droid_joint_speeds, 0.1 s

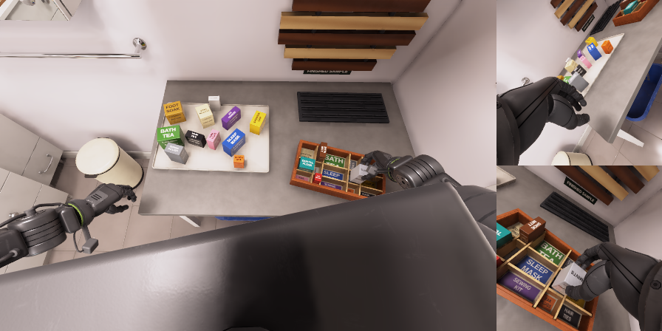R joints -49 47 18 119 26 -46 50, 292 -424 101, -3 15 -99, 88 -47 -10, 36, tips 13 14 104, 20 63 105, 6 64 105, -9 36 47, -18 35 43. L joints 4 88 -58 125 2 -12 57, 322 284 141, 8 -6 -99, -78 61 -10, 12, tips 13 -26 105, 20 -52 105, 6 -51 105, -9 -34 56, -18 -33 50. Torso joints 881. Base. Head -12 66. Camera 109 -12 728, 40 -8 -91, -20 -98 0

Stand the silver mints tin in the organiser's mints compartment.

[0.03, -0.02, -0.04, -0.04, -0.02, 0.03, -0.01, 0.73, 0.000, 0.000, 0.000, 0.000, 0.000, 0.000, 0.000, 0.000, 0.000, 0.000, 0.000, 0.000, 0.000, 0.000, 0.000, 0.00, 0.00, 0.00, 0.00, 0.00, 0.00, 0.00, 0.85, 0.000, 0.000, 0.000, 0.000, 0.000, 0.000, 0.000, 0.000, 0.000, 0.000, 0.000, 0.000, 0.000, 0.000, 0.000, 0.000, 0.000, 0.000, 0.00, 0.00, 0.00]
